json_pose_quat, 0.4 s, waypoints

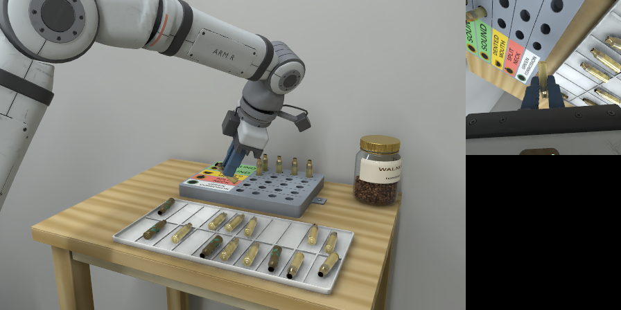R 561 217 89, -19 45 -87, -34 -86 -37, 12. Camera 208 -501 355, 43 86 -29, 89 -45 0
{"arm": {"position": [0.561, 0.217, 0.089], "rotation": [0.213, -0.956, 0.150, 0.132], "gripper": 0.012}}

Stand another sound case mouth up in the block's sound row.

{"arm": {"position": [0.647, 0.235, 0.086], "rotation": [0.243, -0.879, 0.304, 0.274], "gripper": 0.009}}
